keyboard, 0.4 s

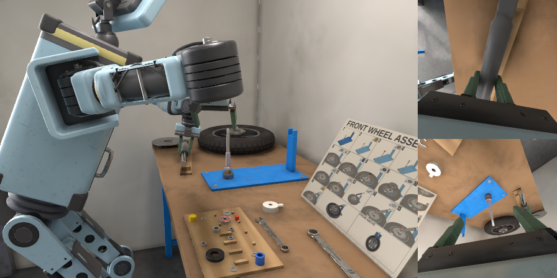R 17 189 939, 14 86 50, -96 0 28, 110. L -118 389 1327, -19 98 -1, 98 19 6, 33. Base. Camera 449, 0 25 97, 100 2 0

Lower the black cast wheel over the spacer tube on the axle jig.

L> a59 f15 w15 l7 x33
